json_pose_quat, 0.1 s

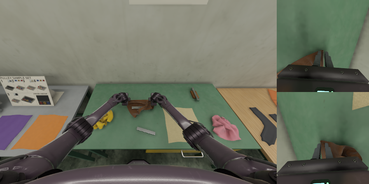R 676 -137 904, 50 -1 -87, -87 1 -50, 14. L 676 114 904, 50 -1 -87, 87 -2 50, 12. Base. Head 0 49. Camera 136 0 1652, 66 0 -75, 0 -100 0
{"right": {"position": [0.676, -0.137, 0.904], "rotation": [0.182, -0.678, 0.688, -0.184], "gripper": 0.014}, "left": {"position": [0.676, 0.114, 0.904], "rotation": [0.186, 0.690, 0.676, 0.179], "gripper": 0.012}, "base": [0.000, 0.000, 0.000], "head": [-0.002, 0.849]}

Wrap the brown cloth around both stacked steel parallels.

{"right": {"gripper": 0.036}, "left": {"position": [0.675, 0.115, 0.904], "rotation": [0.186, 0.690, 0.676, 0.180], "gripper": 0.035}, "head": [-0.004, 0.847]}
